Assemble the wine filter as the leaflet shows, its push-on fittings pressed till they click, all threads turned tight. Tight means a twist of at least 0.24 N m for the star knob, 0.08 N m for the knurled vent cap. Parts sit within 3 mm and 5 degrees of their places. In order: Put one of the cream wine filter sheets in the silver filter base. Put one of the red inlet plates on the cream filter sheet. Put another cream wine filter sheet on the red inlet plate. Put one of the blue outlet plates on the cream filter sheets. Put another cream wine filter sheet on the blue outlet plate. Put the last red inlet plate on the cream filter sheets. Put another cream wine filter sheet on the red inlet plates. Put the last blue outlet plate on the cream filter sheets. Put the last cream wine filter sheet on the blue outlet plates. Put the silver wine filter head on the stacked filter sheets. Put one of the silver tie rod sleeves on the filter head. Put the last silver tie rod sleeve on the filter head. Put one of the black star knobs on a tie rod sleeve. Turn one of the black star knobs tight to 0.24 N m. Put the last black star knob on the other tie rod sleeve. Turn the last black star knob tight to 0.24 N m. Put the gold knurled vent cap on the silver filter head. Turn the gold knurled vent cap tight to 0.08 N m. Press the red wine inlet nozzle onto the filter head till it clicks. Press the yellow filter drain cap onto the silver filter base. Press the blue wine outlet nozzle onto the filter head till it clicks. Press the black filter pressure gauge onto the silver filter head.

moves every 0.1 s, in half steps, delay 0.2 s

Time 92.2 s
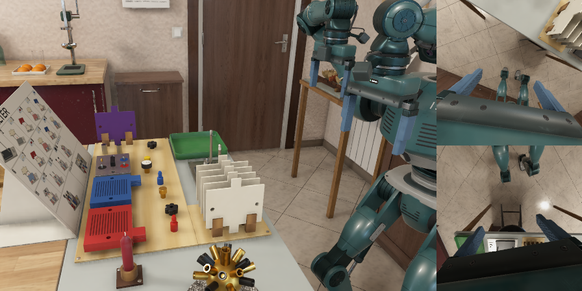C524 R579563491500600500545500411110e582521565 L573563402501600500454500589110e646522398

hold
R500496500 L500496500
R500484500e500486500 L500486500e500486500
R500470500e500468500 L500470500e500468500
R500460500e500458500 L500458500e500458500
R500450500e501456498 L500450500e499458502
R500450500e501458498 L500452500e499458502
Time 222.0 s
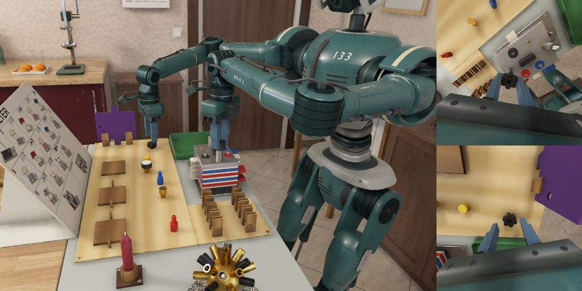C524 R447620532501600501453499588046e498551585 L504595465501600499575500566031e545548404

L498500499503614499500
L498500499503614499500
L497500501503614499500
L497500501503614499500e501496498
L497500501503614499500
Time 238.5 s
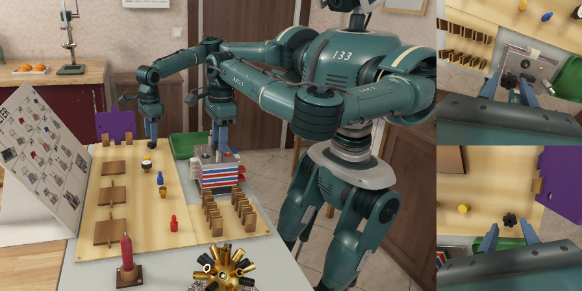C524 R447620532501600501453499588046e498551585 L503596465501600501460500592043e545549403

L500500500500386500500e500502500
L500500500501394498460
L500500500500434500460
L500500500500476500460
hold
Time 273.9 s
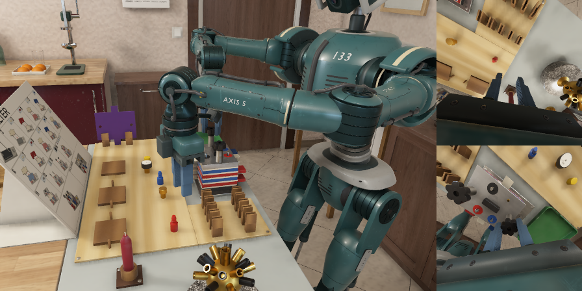C524 R498597491501600501413500549031e491541565 L483594407501600500547499412031e555545389

R498500499500616500500
R498500499500614500500
R498500499500614500500
R498500499500616500500e501494498
R499500497500616500500
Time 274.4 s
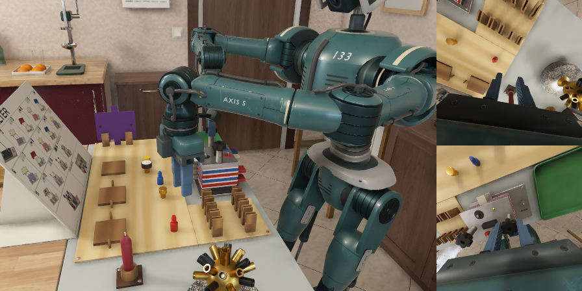C524 R498597491501600501499499600031e491541566 L483594407501600500547499412031e555545389

R499500497500614500500
R499500497500614500500e501490498
R499500497500616500500
R499500497500616500500
R499500497500614500500
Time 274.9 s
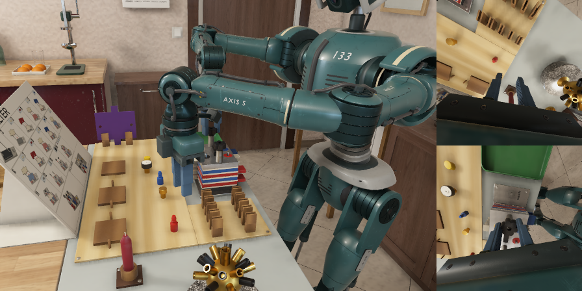C524 R498597491500600501588499547031e491539566 L483594407501600500547499412031e555545389

R497500497500614500500e501490498
R497500497500616500500
R497500497500616500500
R497500497500614500500e500494500
R497500497500614500500
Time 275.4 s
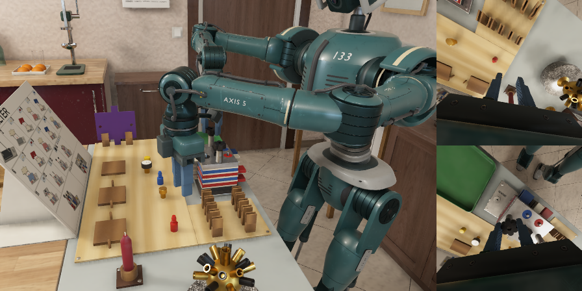C524 R498597491500600501582500443031e491538566 L484594407501600500547499412031e555545389

R497500497500616500500e501490498
R496500499500616500500
R496500499500616500500
R496500499500616500500e501492498
R496500499500616500500
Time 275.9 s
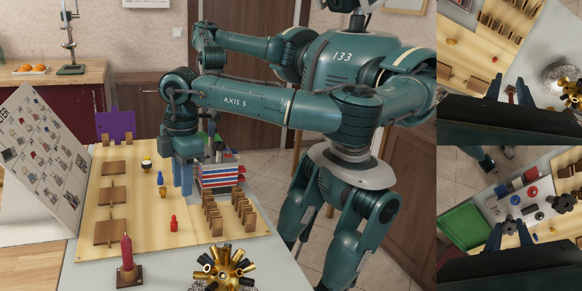C524 R498597491500600501488501401031e491536566 L484594407501600500547499412031e555545389

R496500499500608500500
R496500499500568500500
R496500499500526500500
hold
hold
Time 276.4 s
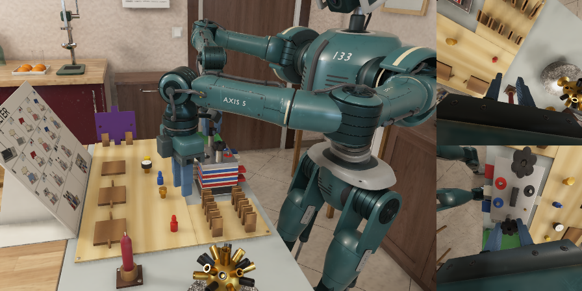C524 R498597491500600501419501442031e491535565 L483594407501600500547499412031e555545389

R496500500500502500512
hold
R498500499
hold
R502500501500494500500
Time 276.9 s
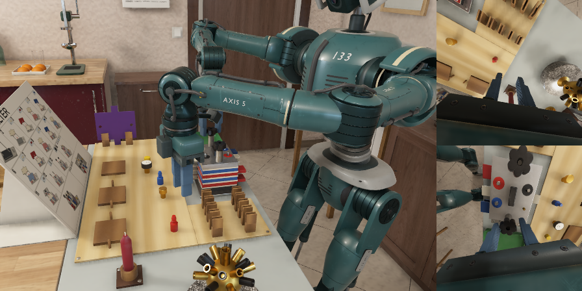C524 R498597491500600501418501443043e491535565 L483595407501600500547499412031e555545389

R500500500500462500500e501496498
R500500500501428498500
R500500500501412498500
R500500500498408499500
R500500500498410499500e500500504
